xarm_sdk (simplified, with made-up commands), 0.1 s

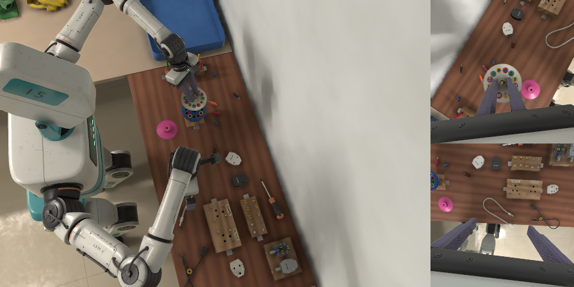R 410 -200 310, 0 0 -100, 0 -100 0, 128. L 496 173 194, 22 -25 -94, -73 -68 0, 23. Base. Camera 366 -513 1514, 12 34 -93, 98 -19 6
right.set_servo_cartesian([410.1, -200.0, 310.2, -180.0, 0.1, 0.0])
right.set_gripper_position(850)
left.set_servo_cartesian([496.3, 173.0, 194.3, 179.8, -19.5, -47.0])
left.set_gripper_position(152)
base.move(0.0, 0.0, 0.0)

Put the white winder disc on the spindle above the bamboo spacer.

right.set_servo_cartesian([409.6, -200.0, 310.8, -180.0, 0.0, 0.0])
left.set_servo_cartesian([496.0, 173.5, 186.3, 180.2, -21.5, -47.1])
left.set_gripper_position(0)
base.move(-0.1, 0.1, 0.0)
